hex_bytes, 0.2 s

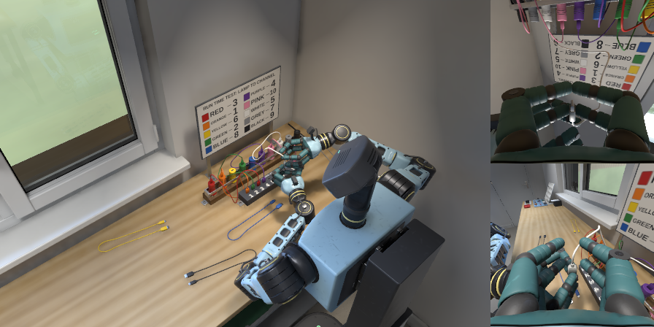R 132 1039 1085, -93 23 -29, -30 2 95, 20, tips 19 -18 131, 19 18 132, -19 20 131, -19 -19 131. L 127 1100 1100, -29 -9 95, -96 -1 -29, 0, tips 19 6 108, 19 -7 108, -19 -10 109, -19 11 109. Base. Camera 1294, -1 70 71, 100 2 0

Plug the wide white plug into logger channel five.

800800800800800800E8E8008288008007D28008007E2800800830800800800800800800800FFF800800800800800800800800800800800800800800800
